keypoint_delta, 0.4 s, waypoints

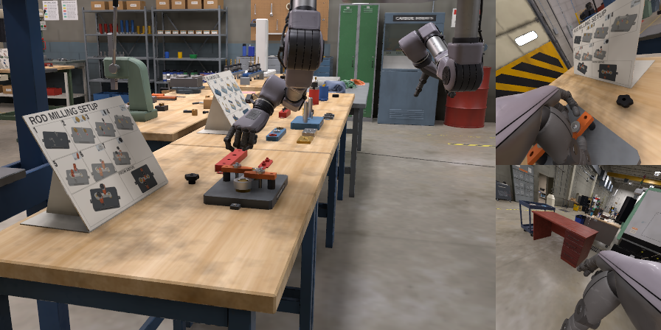R 677 199 1829, 7 94 34, 100 -7 -1, 96, tips 15 -12 123, 26 105 124, 5 106 125, -16 106 122, -40 102 103. L -26 335 1443, -18 98 1, 58 10 81, 21, tips 15 -22 109, 23 -71 110, 5 -43 74, -11 -40 66, -27 -38 59. Base. Camera 440, 0 25 97, 100 0 0

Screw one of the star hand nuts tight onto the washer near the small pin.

R500500500t500500500i500500500m500500500r500500500l500500500 L509496524488499508480495503t500500500i500500500m500500500r500500499l500500500 B500500500
